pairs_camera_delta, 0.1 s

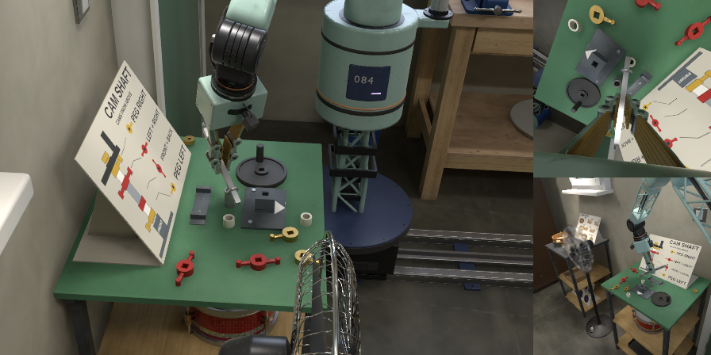R -103 -36 1492, -16 61 77, -89 26 -38, 11. Camera 979, 3 -81 -59

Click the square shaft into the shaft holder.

position x=+24 y=-19 z=-17 rotation rx=+12.7 ry=-15.8 rz=-0.6 grip=-11
